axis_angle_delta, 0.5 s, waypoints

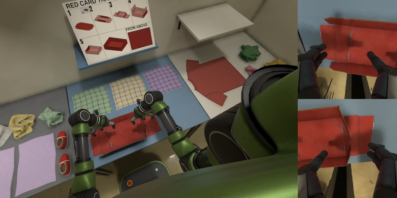R 414 -130 108, 0 -2 -100, -4 -100 2, 99, tips 0 -59 145, 12 58 146, -12 57 146. L 451 109 98, 0 9 -100, -5 -99 -9, 100, tips 0 59 145, 12 -58 147, -12 -58 147. Base. Camera 94 -28 939, 46 -21 -86, -41 -91 0

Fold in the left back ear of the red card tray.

right position: 1.0 8.7 -3.1; rotation: 1.00 -0.05 0.05 1.0; gripper: 9.9; thumb: 0.0 0.0 0.0; index: 0.0 0.0 0.0; middle: 0.0 0.0 0.0
left position: 9.9 11.2 -1.5; rotation: 0.84 -0.10 0.53 0.7; gripper: 10.0; thumb: 0.0 0.0 -0.1; index: 0.0 0.0 -0.1; middle: 0.0 0.0 -0.1
base: 0.0 0.0 0.0
